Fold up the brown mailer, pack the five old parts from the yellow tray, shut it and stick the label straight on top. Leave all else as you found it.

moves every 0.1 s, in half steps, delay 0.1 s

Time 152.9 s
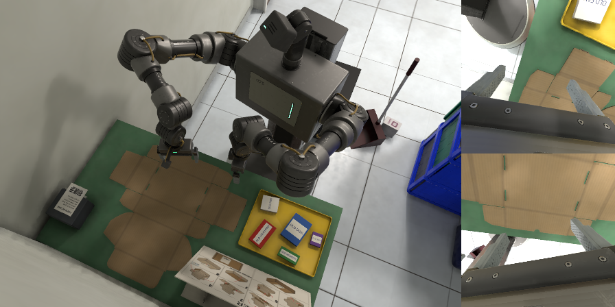C564 R452790384500600500400500504110e427703438 L509804380500600500473500404110e543710336

B501500507
B502500518
L502500499 B503500524
R503500497 B502500518
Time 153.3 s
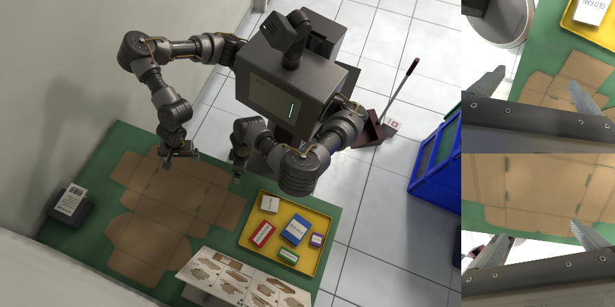C564 R454790380500600500400500501110e428703432 L511804379500600500476500403110e548710335

hold
hold
hold
hold
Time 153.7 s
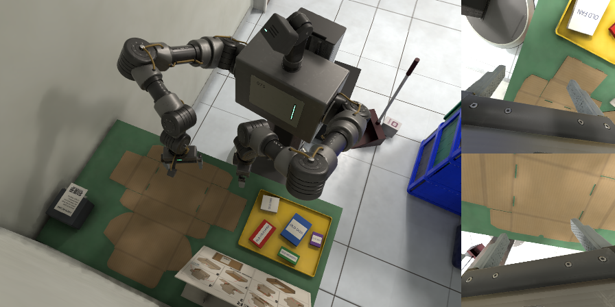C564 R456790377500600500400500499110e428703430 L512803377500600500478500402110e549710334

hold
hold
hold
hold
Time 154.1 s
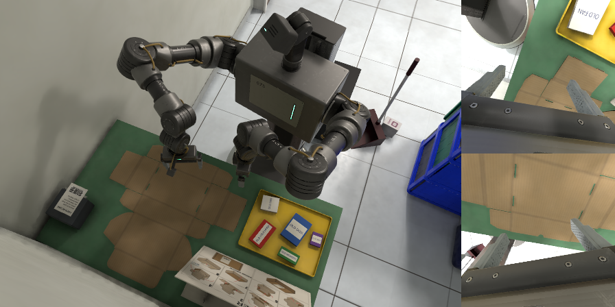C564 R456790377500600500400500499110e428703430 L512804377500600500478500402110e549710334

hold
hold
R487510510500504500460 L497504499500512500460
R470522526500508500460 L495510498500528500460
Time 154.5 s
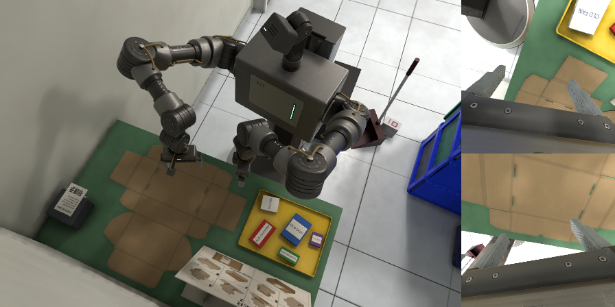C564 R456790377500600500400500499110e427704430 L512804377500600500477500403110e549710334

R447536545500514500460 L488522498500552500460
R429548557500518500460 L485530496500572500460
R421554565500520500460 L482532495500584500460
R422556567500520500460 L482532493500588500460e485516505
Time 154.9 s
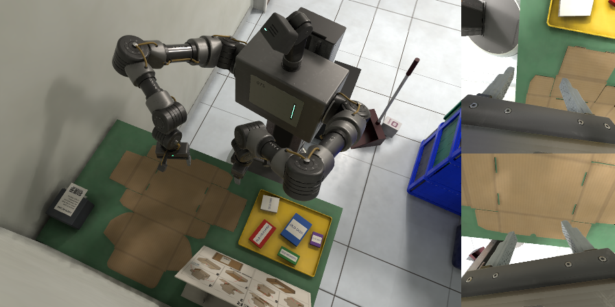C564 R444798386500600500400500509066e417711441 L510808376500600500441500419067e546714334

R422556567500520500460 L484534494498590501460e482514508
R422556567500522500460 L484534494498588501460e482516508
R421554565501522502471 L482534493500588500469e485518505
R421556565501520502500 L482534493500588500500e483518507
